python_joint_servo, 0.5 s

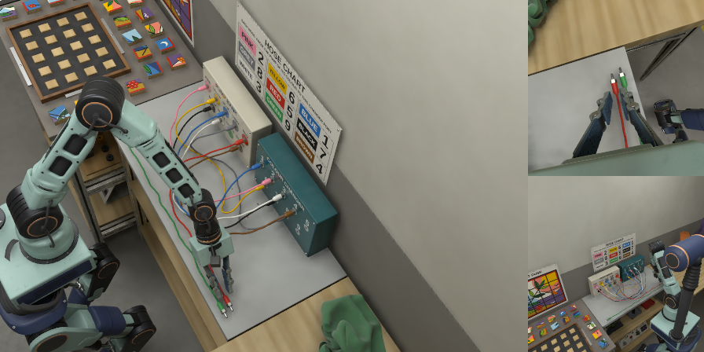R joints 4 31 -35 123 -15 20 77, 349 -340 38, -5 -42 -91, -99 11 0, 20. Torso joints 316. Base. Camera -12 -875 1543, 37 42 -83, 81 -58 6
arm.servo_j([0.074, 0.550, -0.603, 2.142, -0.262, 0.343, 1.345])
arm.gripper.move(0.020)
torso.move(0.316)
base.move(0.000, 0.000, 0.000)

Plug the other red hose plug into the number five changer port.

arm.servo_j([0.114, 0.591, -0.581, 2.130, -0.249, 0.305, 1.331])
